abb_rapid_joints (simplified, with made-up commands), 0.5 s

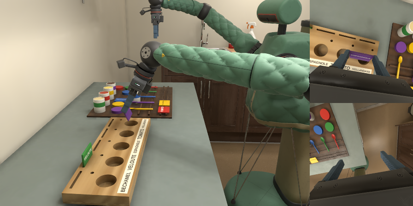R joints 133 46 -109 102 -60 97 -127, 703 -230 295, 0 0 -100, 0 -100 0, 110. L joints 130 74 -122 110 86 -69 35, 761 509 112, 47 -1 -88, -1 -100 0, 69. Torso joints 476. Base. Camera 595 1368 429, 7 -94 -34, -100 -7 -1
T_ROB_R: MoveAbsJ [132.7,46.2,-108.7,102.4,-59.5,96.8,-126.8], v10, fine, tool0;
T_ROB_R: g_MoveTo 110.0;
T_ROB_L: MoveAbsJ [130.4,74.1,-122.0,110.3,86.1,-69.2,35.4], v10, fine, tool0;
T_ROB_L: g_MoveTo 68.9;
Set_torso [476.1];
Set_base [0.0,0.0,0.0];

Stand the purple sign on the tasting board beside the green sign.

T_ROB_R: MoveAbsJ [132.6,46.2,-108.8,102.4,-59.6,96.7,-126.8], v10, fine, tool0;
T_ROB_L: MoveAbsJ [126.8,81.2,-122.0,104.2,76.6,-50.7,27.4], v300, fine, tool0;
T_ROB_L: g_MoveTo 59.1;
Set_torso [477.2];
